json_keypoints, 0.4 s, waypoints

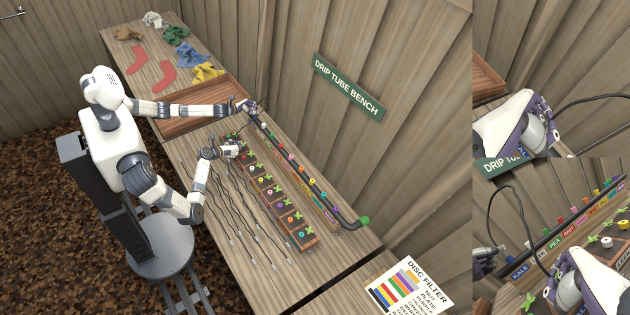R 601 27 933, 68 63 -37, 68 -74 1, 0, tips 19 37 105, 20 50 106, 6 43 71, -10 41 63, -21 39 57. L 777 107 1015, 70 -62 -37, -65 -76 3, 0, tips 18 -36 106, 19 -51 107, 7 -43 69, -10 -40 61, -21 -39 55. Base. Camera 95 -920 2204, 28 53 -80, 88 -48 -1
{"right": {"points": [518.4, -47.9, 977.3, 593.7, 34.7, 932.6, 607.3, 19.9, 932.7], "thumb": [18.8, 37.2, 104.5], "index": [19.7, 49.9, 105.7], "middle": [6.5, 43.3, 71.2], "ring": [-10.1, 40.6, 63.2], "little": [-21.0, 39.1, 56.6]}, "left": {"points": [693.5, 181.2, 1058.5, 770.5, 99.6, 1014.8, 783.6, 114.7, 1014.3], "thumb": [18.5, -36.3, 105.5], "index": [19.4, -50.8, 106.8], "middle": [6.7, -43.4, 69.2], "ring": [-9.8, -40.2, 61.5], "little": [-20.6, -39.2, 55.3]}, "base": [0.0, 0.0, 0.000]}

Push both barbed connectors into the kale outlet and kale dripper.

{"right": {"points": [524.1, -49.7, 961.0, 599.5, 32.6, 915.7, 613.0, 17.8, 915.8], "thumb": [21.8, 63.6, 86.2], "index": [25.4, 27.6, 86.6], "middle": [6.6, 43.4, 66.2], "ring": [-10.1, 40.6, 59.6], "little": [-20.5, 40.0, 53.8]}, "left": {"points": [699.2, 184.3, 1038.8, 776.1, 103.0, 994.5, 789.2, 118.1, 993.9], "thumb": [22.2, -63.3, 86.2], "index": [25.3, -27.4, 86.4], "middle": [6.7, -43.4, 64.4], "ring": [-9.8, -40.2, 58.5], "little": [-20.6, -39.2, 52.7]}, "base": [0.0, -0.3, 0.000]}
